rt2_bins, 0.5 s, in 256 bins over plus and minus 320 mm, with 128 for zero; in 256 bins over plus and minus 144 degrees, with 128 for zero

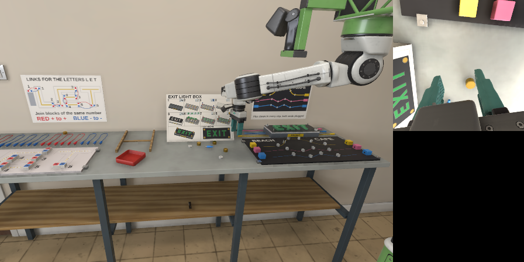R 714 285 107, 1 0 -100, -96 -28 -1, 50. Base. Camera -379 644 537, 93 -11 -36, -11 -99 2

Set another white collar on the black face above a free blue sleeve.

0 116 142 128 128 128 128 120 128 128 128
